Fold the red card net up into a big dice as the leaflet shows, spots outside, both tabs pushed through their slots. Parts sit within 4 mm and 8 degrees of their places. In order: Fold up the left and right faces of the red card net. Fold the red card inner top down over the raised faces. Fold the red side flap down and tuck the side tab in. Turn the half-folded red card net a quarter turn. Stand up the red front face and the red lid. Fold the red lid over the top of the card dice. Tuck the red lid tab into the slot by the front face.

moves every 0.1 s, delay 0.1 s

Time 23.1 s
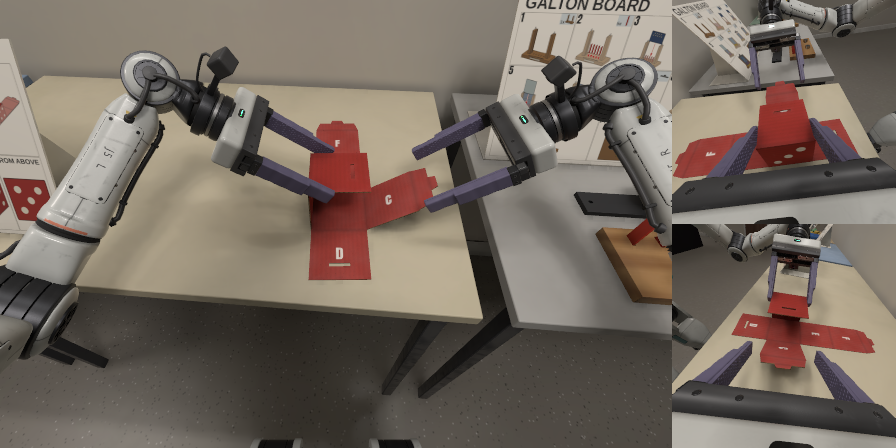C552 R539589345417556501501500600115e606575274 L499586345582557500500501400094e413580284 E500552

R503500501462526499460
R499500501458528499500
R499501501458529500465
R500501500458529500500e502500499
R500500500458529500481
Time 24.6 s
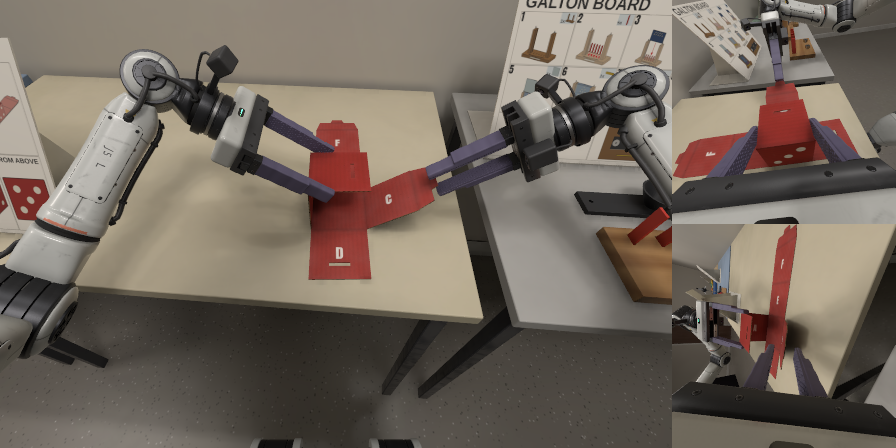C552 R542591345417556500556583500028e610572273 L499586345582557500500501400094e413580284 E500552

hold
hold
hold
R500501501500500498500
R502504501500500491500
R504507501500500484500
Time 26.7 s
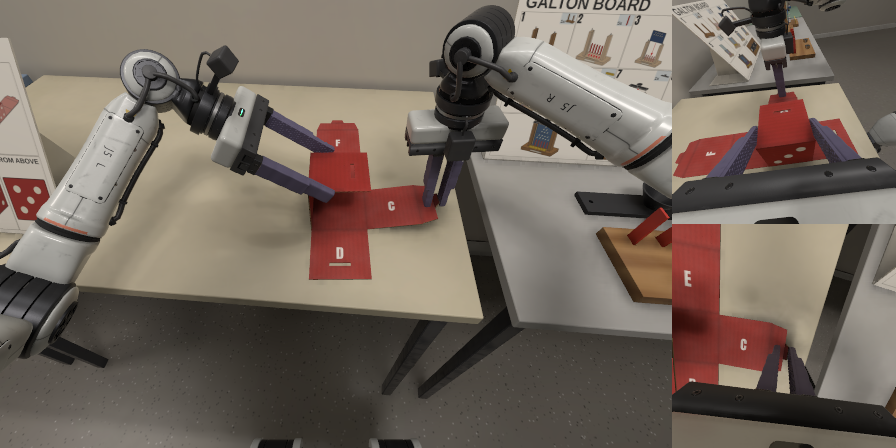C552 R546603345507600501600493500026e595550294 L499586345582557500500501400094e413580284 E500552

hold
hold
hold
R497500500500499508500
R494500500500499516500
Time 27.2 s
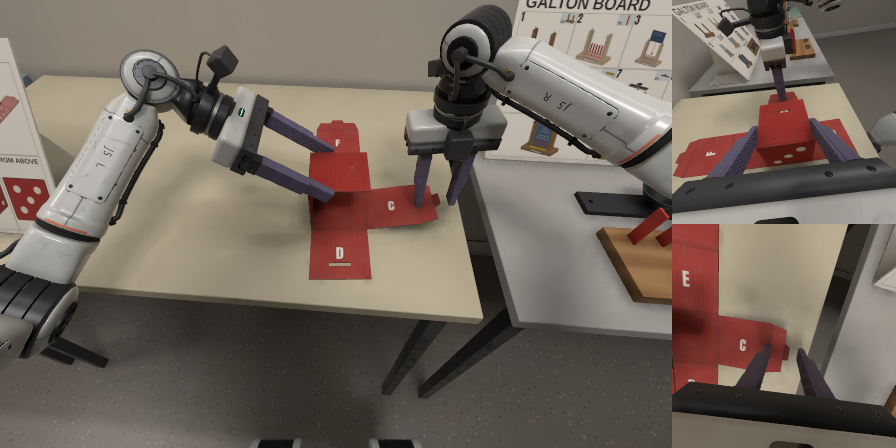C552 R546603345507600500600493500048e594550294 L499586345582557500500501400094e413580284 E500552

R494499500500500518500
R493498500500500518500
R492497500500500518500
R491497500499500518500
R490495500499500518500
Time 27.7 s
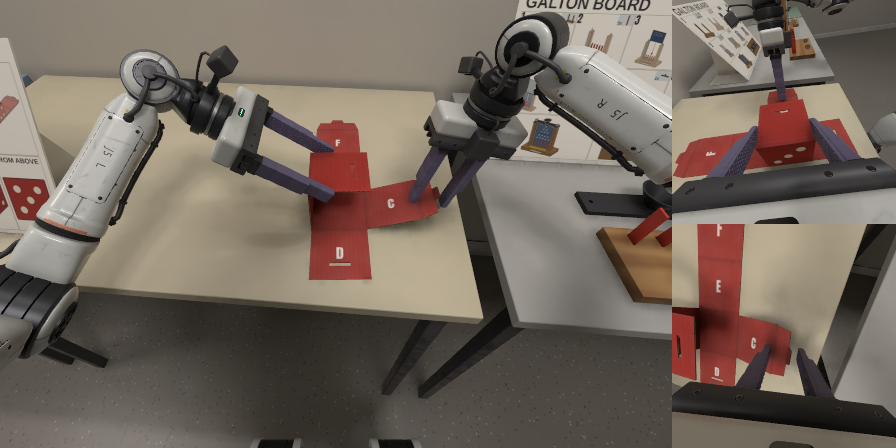C552 R542602345475597500597525500048e604555287 L499586345582557500500501400094e413580284 E500552

R490493500500500518500
R490489501500500518500
R489484501500500518500
R489479500500500518500
R489476500500500518500
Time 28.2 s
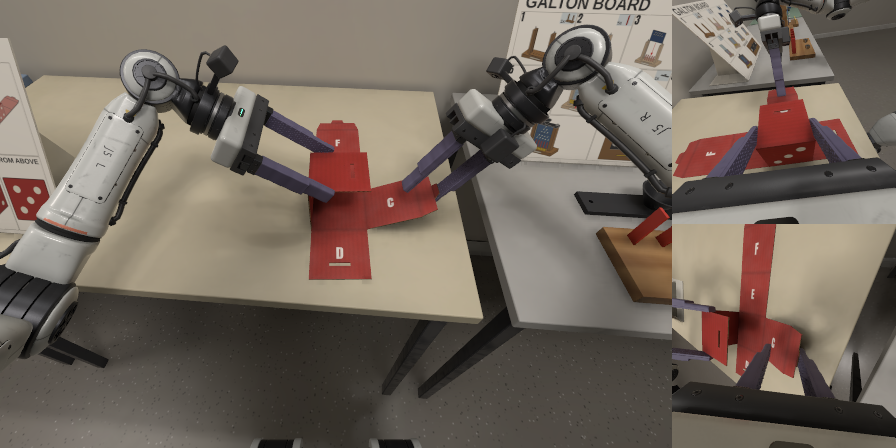C552 R536597345444583500583556501048e609560281 L499586345582557500500501400094e413580284 E500552

R488477500499500518500
R486479501499500518500
R483481500500500518500
R481483500500500518500
R480485500500500518500
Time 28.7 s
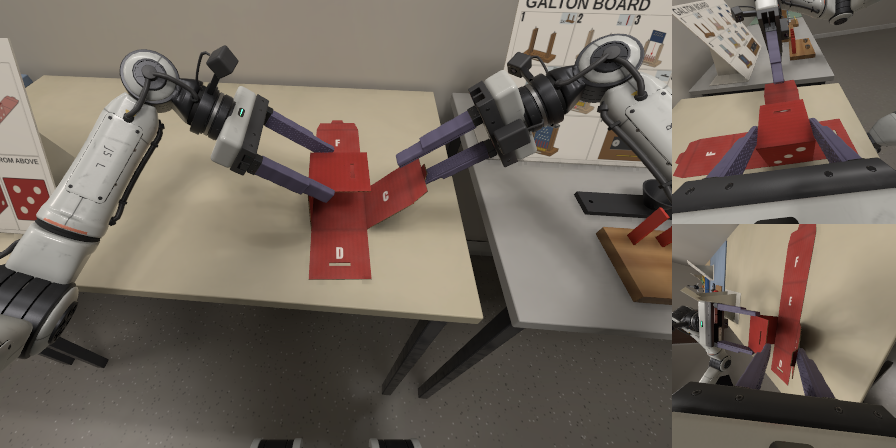C552 R529584345419559500559581500048e610565278 L499586345582557500500501400094e413580284 E500552

R479485501500500518500
R479485500499500518500
R481489500499500517500
R487504501500500511500
R493518501
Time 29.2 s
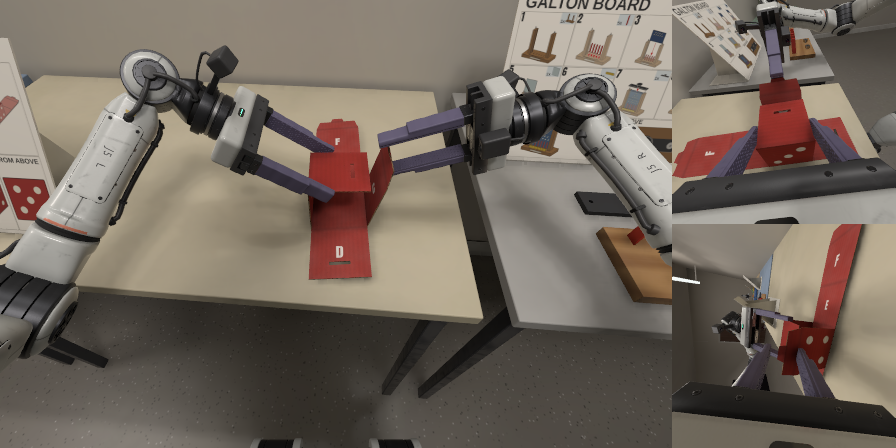C552 R518576345404528499528596500048e605574276 L499586345582557500500501400094e413580284 E500552

R497516500
hold
hold
R500501500500500500478
hold
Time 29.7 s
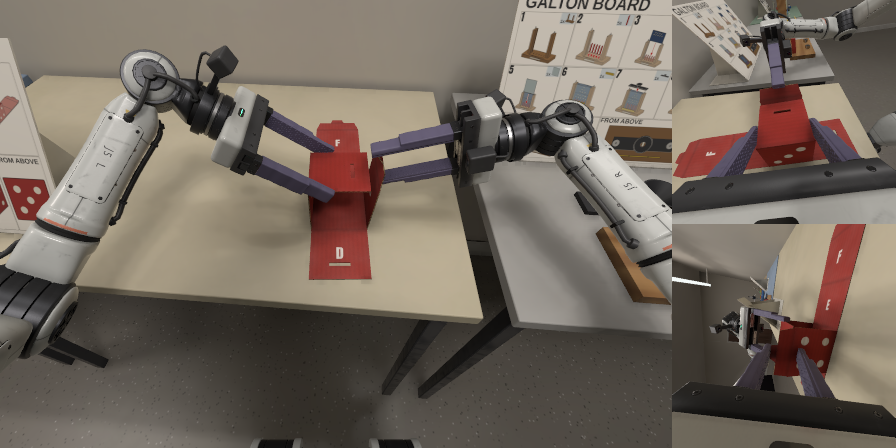C552 R516581345403525500525597500048e603578275 L499586345582557500500501400094e413580284 E500552

hold
hold
hold
hold
R500500500500500498500
